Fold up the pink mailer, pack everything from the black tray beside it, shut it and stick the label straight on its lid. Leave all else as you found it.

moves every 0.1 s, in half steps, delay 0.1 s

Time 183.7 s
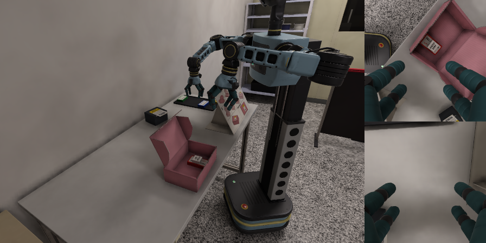C529 R520629584500600500584500446076t518454631i519546631m481546631r481454631e566554643 L541590450480598498404480480052t519534631i519466631m481466631r481534631e614543406

hold
hold
hold
R521510541
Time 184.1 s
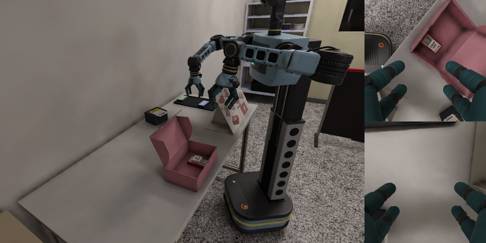C529 R520629585500600500584500446076t518454631i519546631m481546631r481454631e566554643 L542589451479598498404479480052t519534631i519466631m481466631r481534631e614543406

R541522586
R558532621
R561534631
R561534631
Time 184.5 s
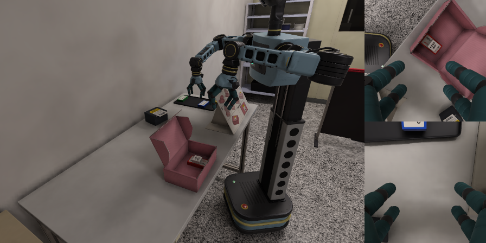C529 R524631593500600500584500446076t518454631i519546631m481546631r481454631e575555650 L541590450480598498404480480052t519534631i519466631m481466631r481534631e614543406

R559534629
R559534627
R556532621
R541522586
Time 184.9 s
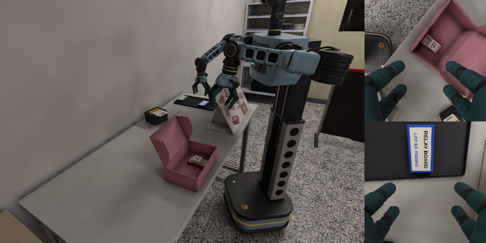C529 R535638617500600499584500446076t518454631i519546631m481546631r481454631e594555658 L542590451480598498404480480052t519534631i519466631m481466631r481534631e614543406

R524510548
hold
hold
hold
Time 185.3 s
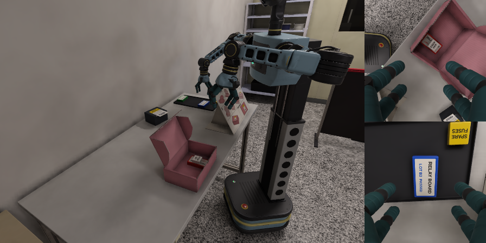C529 R540641628500600499584500446076t518454631i519546631m481546631r481454631e603554659 L542589451479598498404479480052t519534631i519466631m481466631r481534631e614543406

R502500498502500500500
hold
hold
hold
